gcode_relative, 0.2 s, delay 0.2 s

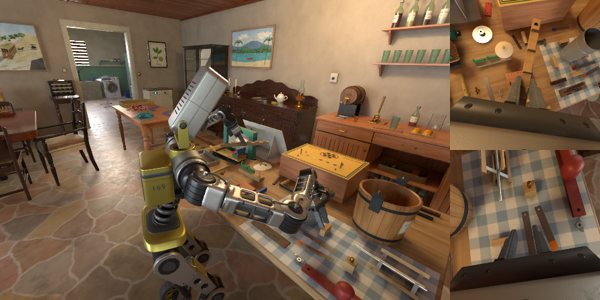R 564 -298 112, 16 -49 -86, -95 -31 0, 32. L 419 185 322, 54 -11 -84, -20 -98 0, 17. Base. Camera -105 -769 729, 37 85 -39, 92 -39 2

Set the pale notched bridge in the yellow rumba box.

T1 G91 G1 X0.6 Y2.6 Z-30.9 A4.6 B1.3 C-0.4 S31.6
T2 G91 G1 X0.0 Y0.0 Z0.0 A0.0 B0.0 C0.0 S0.0
